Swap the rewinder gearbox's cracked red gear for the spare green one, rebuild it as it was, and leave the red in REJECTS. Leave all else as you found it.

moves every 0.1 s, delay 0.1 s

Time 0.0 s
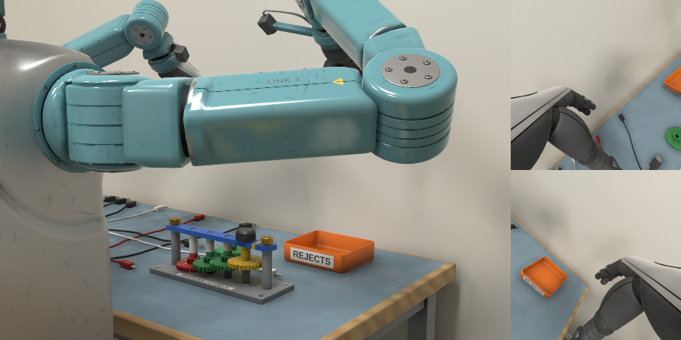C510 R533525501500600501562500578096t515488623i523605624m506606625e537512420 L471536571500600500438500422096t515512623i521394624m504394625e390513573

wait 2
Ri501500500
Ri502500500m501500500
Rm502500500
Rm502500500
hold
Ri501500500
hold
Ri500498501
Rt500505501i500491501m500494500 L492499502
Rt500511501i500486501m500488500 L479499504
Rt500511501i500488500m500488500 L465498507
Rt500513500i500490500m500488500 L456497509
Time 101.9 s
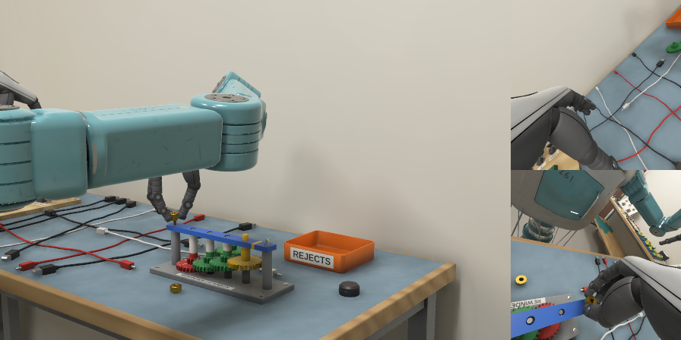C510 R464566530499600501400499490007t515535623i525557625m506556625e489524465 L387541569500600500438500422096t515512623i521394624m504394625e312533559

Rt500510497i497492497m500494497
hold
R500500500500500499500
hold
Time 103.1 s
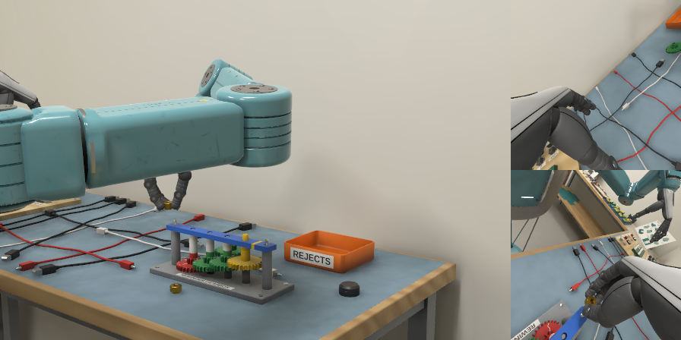C510 R461562527501600500410501543008t515534624i524557625m506556625e498521453 L387541569500600500438500422096t515512623i521394624m504394625e312533559

R481525485501536501500t501517494i498490496m500492496
R480526484501535501500
R481525485500534501500
R482524486500534501500
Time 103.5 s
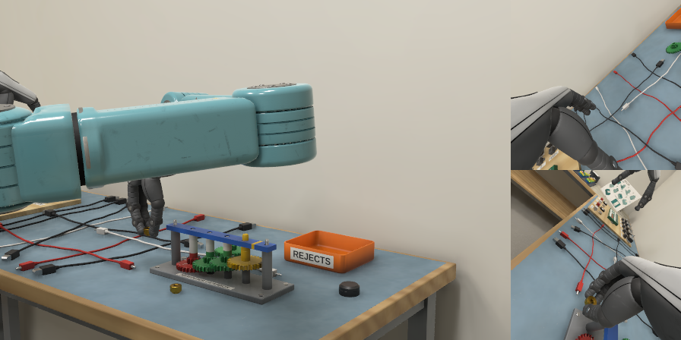C510 R454572521501600500442501582007t515534624i524557625m506556625e504519441 L387540569500600500438500422096t515512623i521394624m504394625e312533559

R486523489500534501500
R490523493500535501500
R494521497500535501500e494515516
R497518500501533501500e492515518
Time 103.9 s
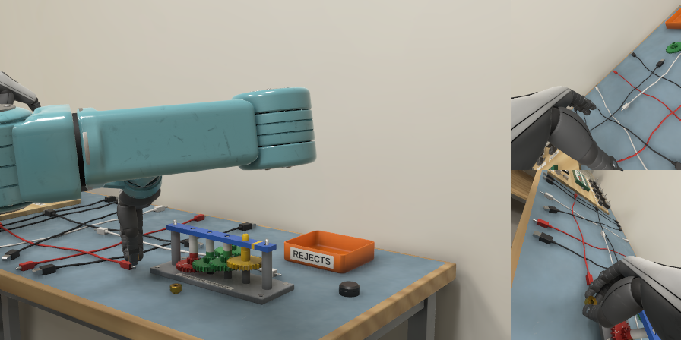C510 R448582517501600499488501599007t515534624i524557625m506556625e504521442 L387540569500600500438500422096t515512623i521394624m504394625e312533559

R499514501501523501500e493512514
R500512501501511500500t501515495i498491497m500493497
R501508500t500507498i499496499m500497499
R500503500500499500500t500499500i500501500m500501500
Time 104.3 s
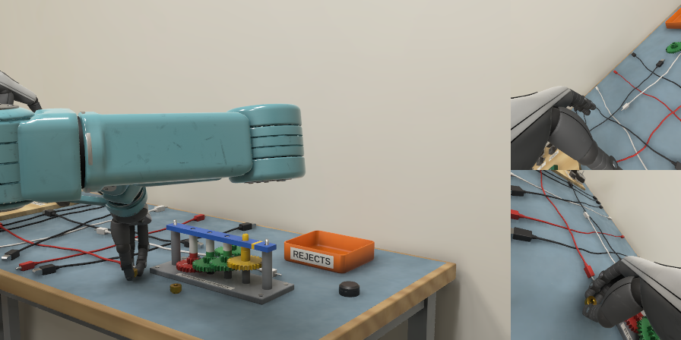C510 R448588517500600501516499599007t515534624i524557625m506556625e501526447 L387541569500600500438500422096t515512623i521394624m504394625e312533559

hold
Rt500498500i500501500m500501500
Rt500498500i500502500m500502500
Rt500497500i500504500m500504500
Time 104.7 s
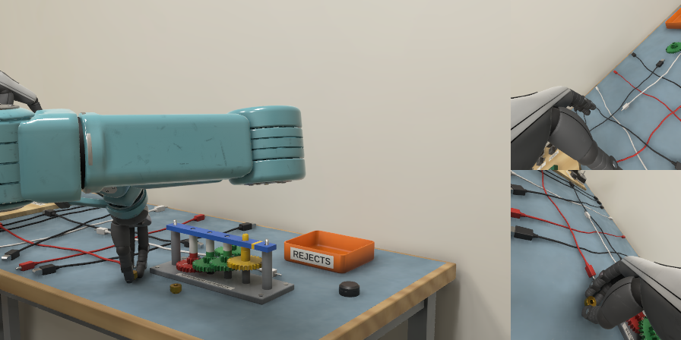C510 R448588517500600500514500599012t515532624i524559625m506558625e501526447 L387541569500600500438500422096t515512623i521394624m504394625e312533559

Rt500492500i500509500m500511500
Rt500494500m500509500
Rt500497500m501506500
hold
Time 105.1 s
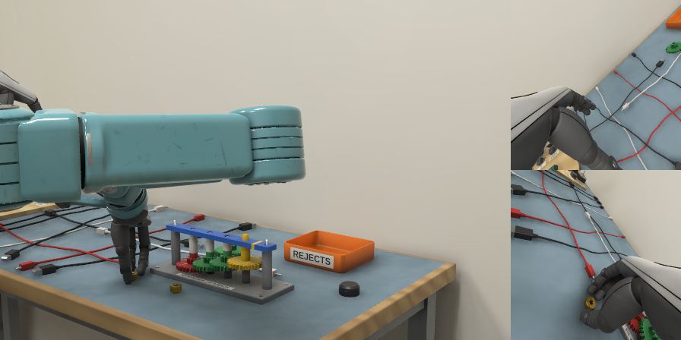C510 R448588517500600500514500599027t514525624i524567625m506568625e501526447 L387541569500600500438500422096t515512623i521394624m504394625e312533559

R500495500t501497500i500503500m501503500
R500487500m500503500
R500479500500504500500
R501474500500509500500
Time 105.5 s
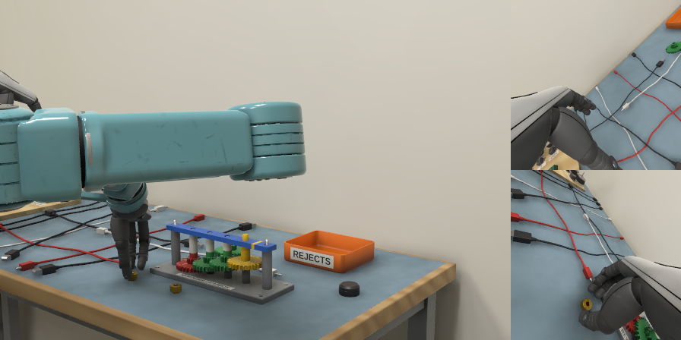C510 R448585517500600500515500599032t515523624i524570626m507571625e501525447 L387541569500600500438500422096t515512623i521394624m504394625e312533559

R506469500500512500500
R515464499500513500500e500476496
R529468498499513500500
R541477497499513500500
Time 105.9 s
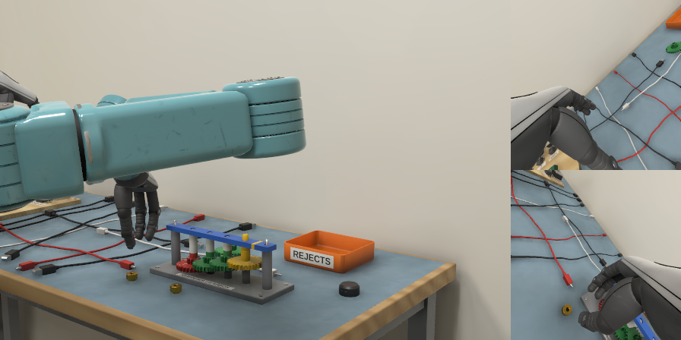C510 R452571516500600500532500595033t515522624i524571626m506571625e501518447 L387541569500600500438500422096t515512623i521394624m504394625e312533559

R548485497500513500500
R551489497500513500500
R549491497500513499500
R546494497500513499500e505497481
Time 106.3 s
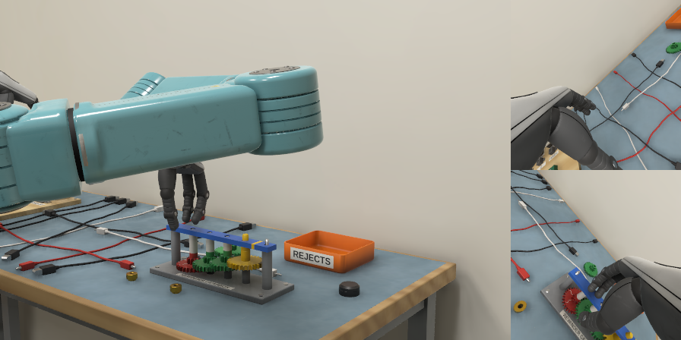C510 R472565515499600500549500587033t515522624i524571626m506571625e505515436 L387540569500600500438500422096t515512623i521394624m504394625e312533559

R532505498500512500500e503500489
R516518499500510500500t500501501i500498500m500498500
R505521499t500504501i500494500m500495500
R501516500500502499500t500505500
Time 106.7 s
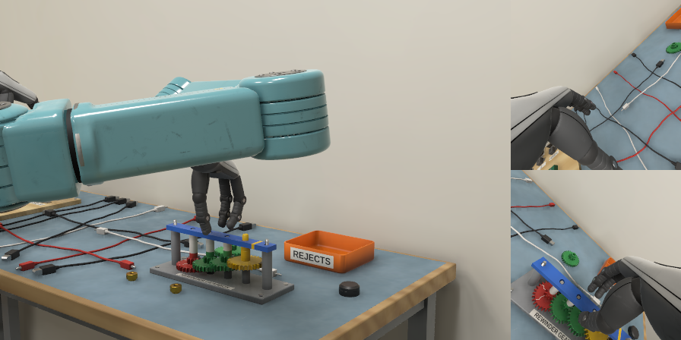C510 R484569514500600500562500578032t515523624i524570626m506570625e506515431 L387540569500600500438500422096t515512623i521394624m504394625e312533559

R500509500t500506500i500494500m500495500
Rt500506500i500494500m500495500
Ri500499500m500495500
Rt500505500m500499500
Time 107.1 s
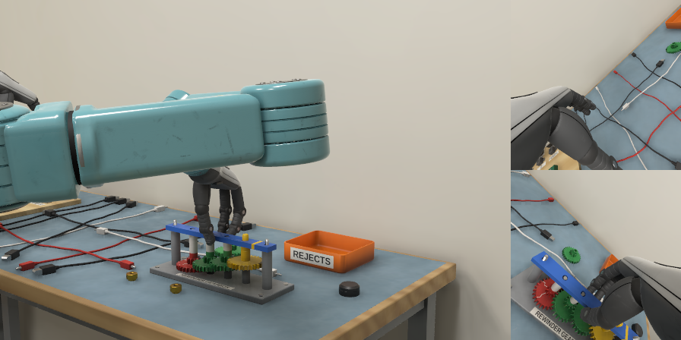C510 R484572514501600500563500578020t515529625i525564626m506564626e506518432 L387541569500600500438500422096t515512623i521394624m504394625e312533559

Rt500503499i499496499m500499499
Rt500506498i499493498m500497498
Rt501509497i499491498m500494498
Rt501510497
hold
R499498500
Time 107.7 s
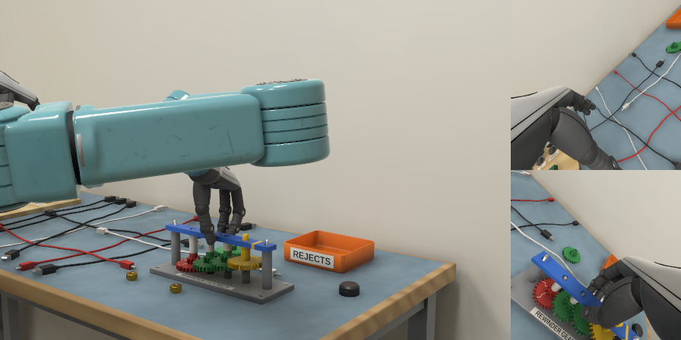C510 R484572514500600500563500578017t516531624i525563626m507564625e506518432 L387541569500600500438500422096t515512623i521394624m504394625e312533559

R499493500
R499487500
R500484500
R499482499
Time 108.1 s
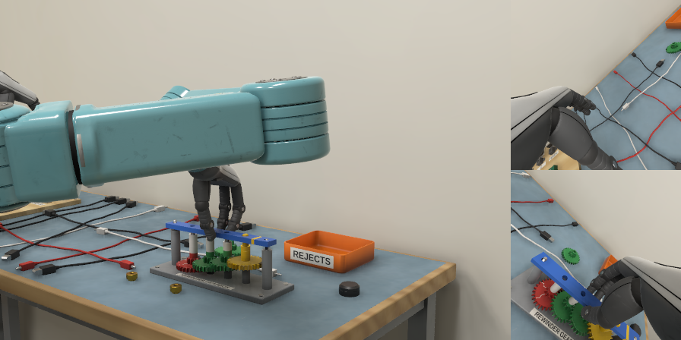C510 R484569514500600500563500578017t516531624i525563626m507564625e506517432 L387541569500600500438500422096t515512623i521394624m504394625e312533559

R497481499
R490486499
R477501497e498495508
R466517495
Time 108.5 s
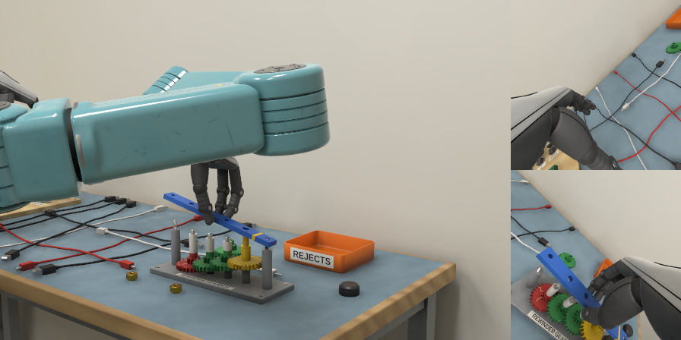C510 R482563513500600500563500578017t514530624i524562626m507563625e506514432 L387540569500600500438500422096t515512623i521394624m504394625e312533559

R459527494
R457531493500500501500t505510497i499496498m499493497
R461532492
R469531493
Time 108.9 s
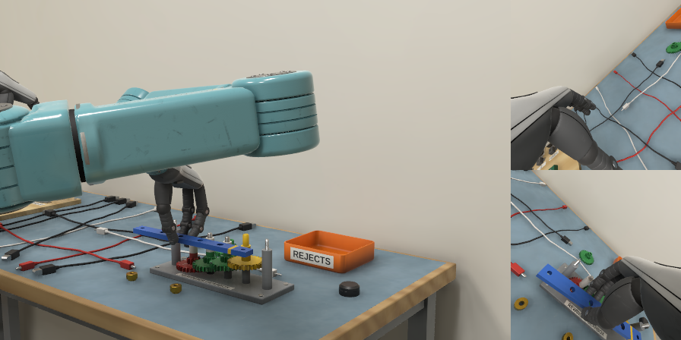C510 R467572511500600500563500578017t515530624i524562626m507564625e504517440 L387540569500600500438500422096t515512623i521394624m504394625e312533559

R481528496e493514516
R491524498t500510498i499494499m500496499e497511508
R497516500
R500510500t500506498i499496499m500497499
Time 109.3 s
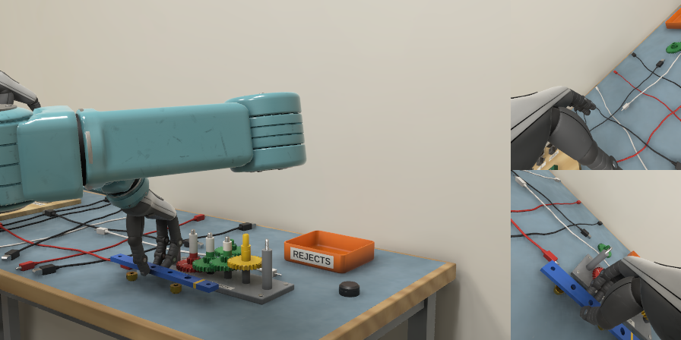C510 R458584509500600500563500578018t517530624i524562625m506563625e501523447 L387541569500600500438500422096t515512623i521394624m504394625e312533559

Rt500501499i500499499m500499499
R501503499500499500500t501499500i500501500m500501500
Rt501499500i500502500m500502500
R500501500t501499500i500503500m500503500
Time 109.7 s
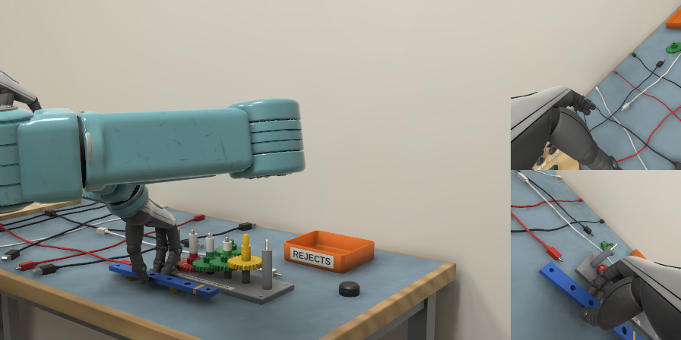C510 R458586509500600500562500578020t516528624i524563625m506563625e501525447 L387540569500600500438500422096t515512623i521394624m504394625e312533559

Rt500498500i500503500m500503500
Rt499494500i500507500m500506500
Rt499495500
Rt499497500
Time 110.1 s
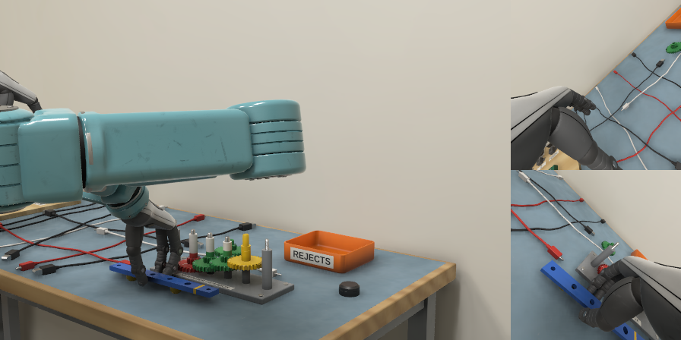C510 R458587509500600500562500578026t517526624i524567625m506567625e501525447 L387541569500600500438500422096t515512623i521394624m504394625e312533559

R500499500t499499500
R500494500m500501500
R500487500t499502500i500498500m500499500
R501481500t499501500i499499500m500500501
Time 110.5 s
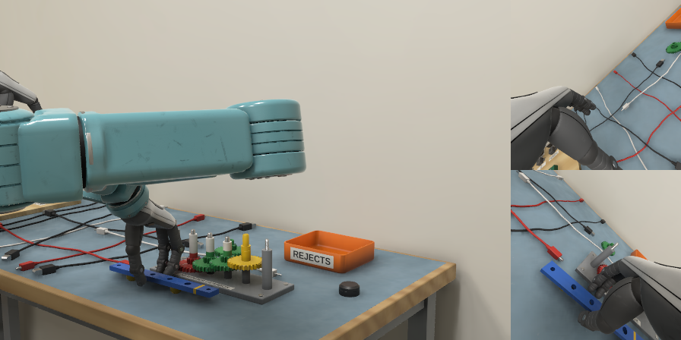C510 R458586509500600500562500578033t516523624i524571625m506571625e501524447 L387541569500600500438500422096t515512623i521394624m504394625e312533559

R502476501501500499500t500505499i499498499m500498499
R507472506t500503500i500496500m500497500
R513468513502500498500i500499500m500498500e500479495
R521468521502501498500t500506499i500497500m500497500
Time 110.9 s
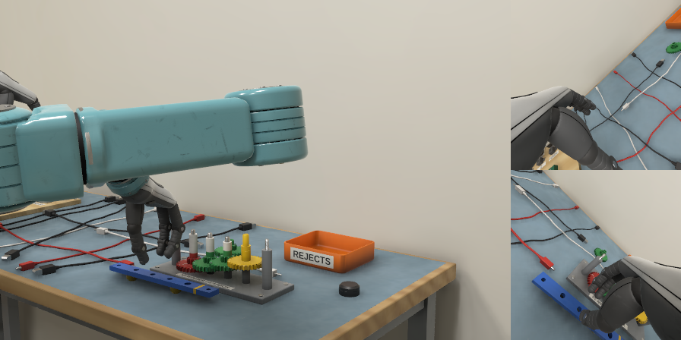C510 R459576510501600501562498578028t516526624i524569625m506569625e502519446 L387540569500600500438500422096t515512623i521394624m504394625e312533559

R527471526502501498500t500501500i500499500m500498500
R527485525502500499500t500503500i500498500
R522502520502500499500t500498501i500500501
R513516512t500503500i500496500m500495500
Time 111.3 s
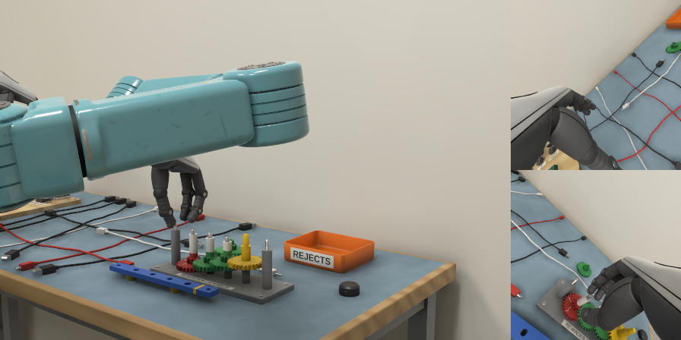C510 R469565520503600504562495578022t515529624i524566625m506567625e502514444 L387541569500600500438500422096t515512623i521394624m504394625e312533559

R504523504501500499500i500495500
R500521501t500504500i500494500m500495500e501509501
R499516500t500503500i500495500m500495500e500505502
R500508500t499503500i500494500m500495500
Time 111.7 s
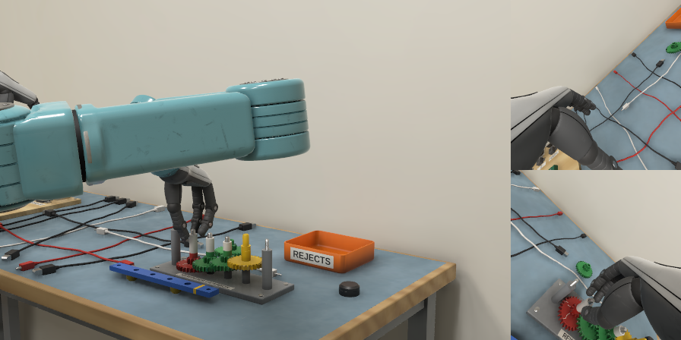C510 R472573523504600505562494578015t516531624i524562626m506562625e502518445 L387541569500600500438500422096t515512623i521394624m504394625e312533559

Rt499503500i500494500m500495500
Rt500503500i500494500m500501500
Rt500504500i500500499
Rt500504500
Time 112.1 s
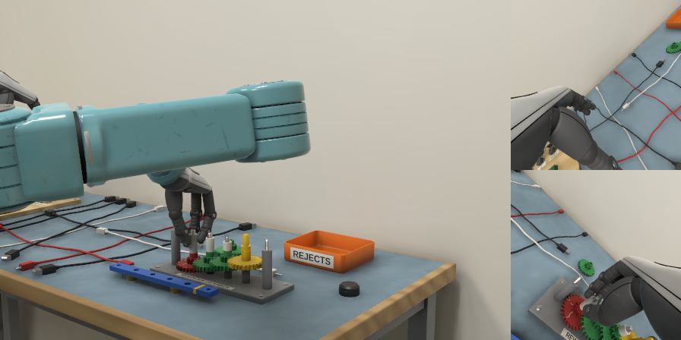C510 R473575523504600505562493578008t515535624i524556626m506558626e502519445 L387540569500600500438500422096t515512623i521394624m504394625e312533559

Rt500502499i499495499m500496499
Rt501506498i499492499m500493498
R500498500t501506498i498491498m500493498
R500491500t501508497m500494497
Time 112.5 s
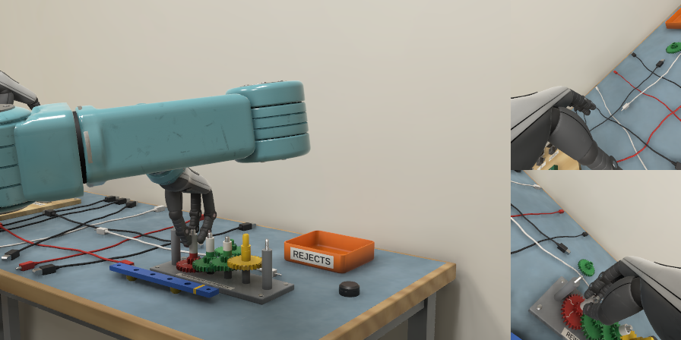C510 R472575523504600505562493578005t515536624i524555626m506558625e502519445 L387541569500600500438500422096t515512623i521394624m504394625e312533559

R500483500t501510496i498493497m499494497
R500475499t501509497i499494498m499495498
R500470499t501508498
R500467499
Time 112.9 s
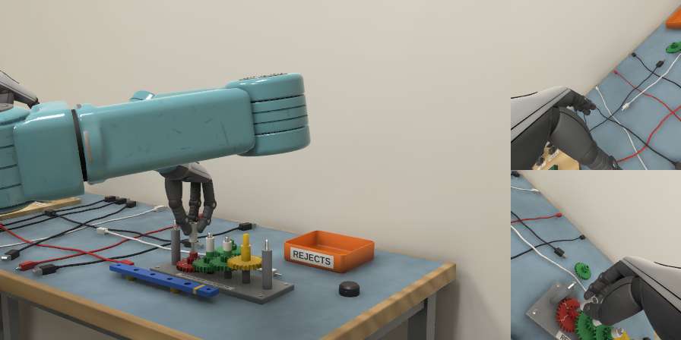C510 R472569523504600505563493578004t515537624i524554626m506557625e502516444 L387541569500600500438500422096t515512623i521394624m504394625e312533559

R497469504e495482503
R491477515e490484514
R484493525
R481515531
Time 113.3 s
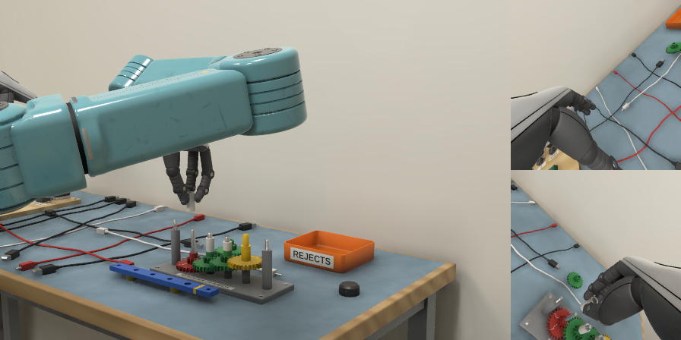C510 R471557525504600505563493578004t515536624i524553626m506557625e500509446 L387540569500600500438500422096t515512623i521394624m504394625e312533559

R480530533
R479536533t501510497
R479536532t501511496i498494498m500495498
R481535529t501512496e478518527
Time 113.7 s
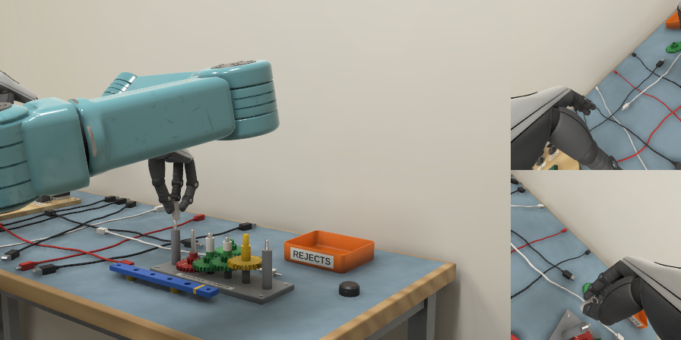C510 R463566538504600505563494578004t515536624i525554626m506557625e492514460 L387541569500600500438500422096t515512623i521394624m504394625e312533559

R485533523i498493497e481516521
R491529514m500494497
R496525506
R499517501t501508497i498495498m500496498
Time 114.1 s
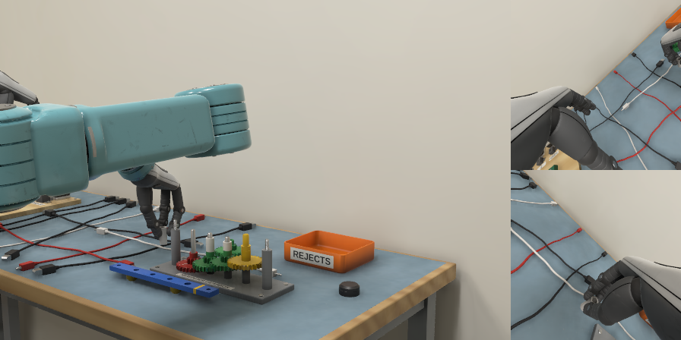C510 R456580548504600505563494578003t515537624i524553626m506557625e484522470 L387541569500600500438500422096t515512623i521394624m504394625e312533559

R500509500t501505499i499497499m500498499
Rt500501500i500499500m500499500
R500501500500499500500t500499500i500501500m500501500
Ri500501500m500502500
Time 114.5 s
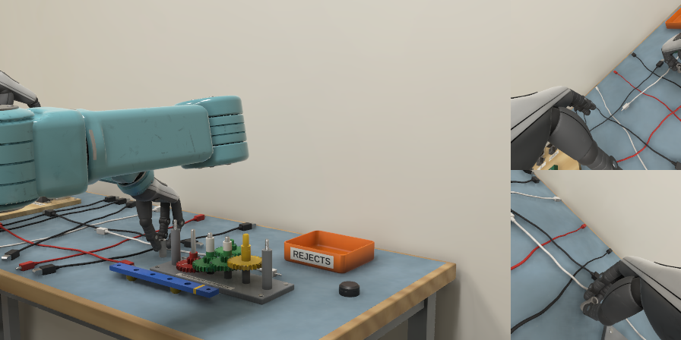C510 R456585549504600505563493578005t515536624i524554626m506557625e484525470 L387540569500600500438500422096t515512623i521394624m504394625e312533559

Rt500499500i500502500m500502500
Rt500498500i500503500m500503500
Rt500492500i500511499m500508500
Rm500507500
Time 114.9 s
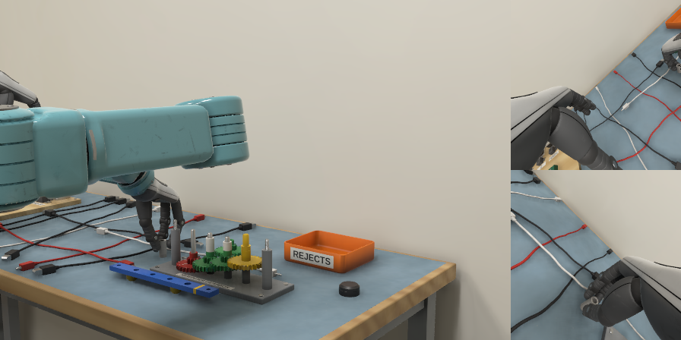C510 R456585549504600505562493578009t514534624i525556626m506560625e484525470 L387541569500600500438500422096t515512623i521394624m504394625e312533559

Rt501495500i499508500
Rm500501500
R501493500
R501484500
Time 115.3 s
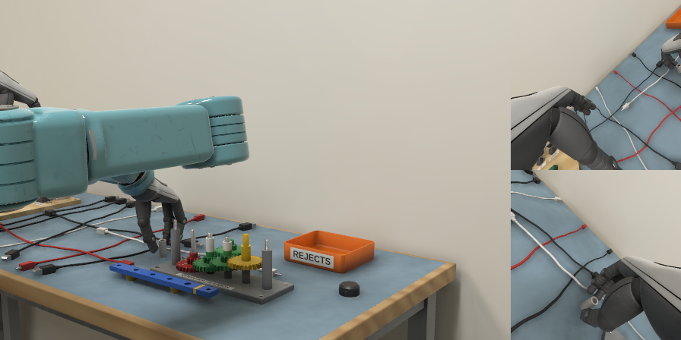C510 R456585549504600505562493578024t515527624i524566625m506567625e484525470 L387541569500600500438500422096t515512623i521394624m504394625e312533559

R501474499
R502469497e503481496
R509466487e511477487
R518467475
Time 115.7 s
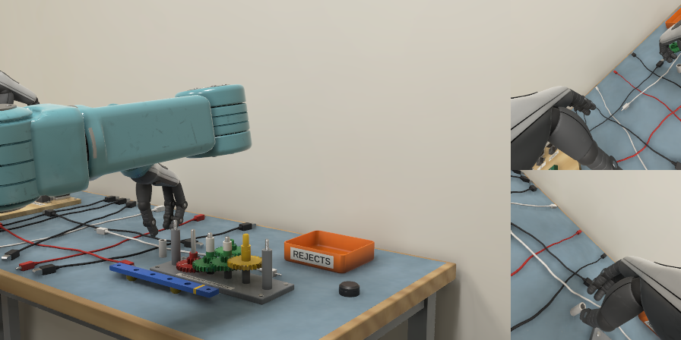C510 R457575548504600505562493578024t515527624i524567626m506566625e485520469 L387540569500600500438500422096t515512623i521394624m504394625e312533559

R527472465500501500500
R531479459
R532483457e529491454
R532485457e525490452
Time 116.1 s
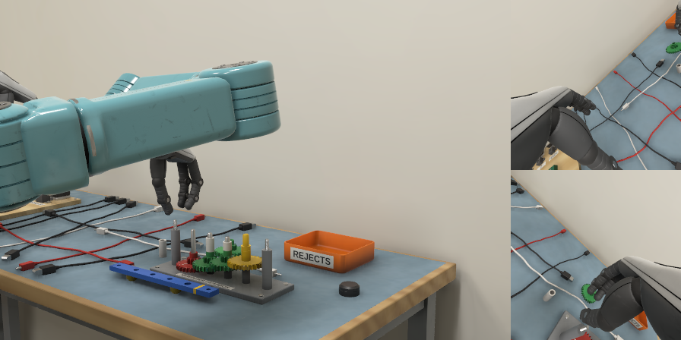C510 R467564535504600506562493578024t515527624i524567626m506566625e495513455 L387541569500600500438500422096t515512623i521394624m504394625e312533559

R529498462
R524516468t500502500i500498500m500498500
R515529481t500505500i500494500m500495500
R506532493m500495500
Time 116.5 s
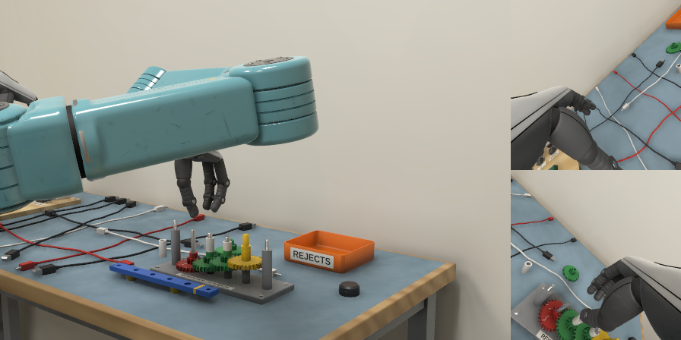C510 R478563519504600506562493578024t515527624i524566626m506566625e504513437 L387540569500600500438500422096t515512623i521394624m504394625e312533559

R500527499t500504500i500494500m500495500
R499519500t500504500i500494500m500495500
R500510500t500504500i500494500m500495500
Rt500504500i500499499m500499499
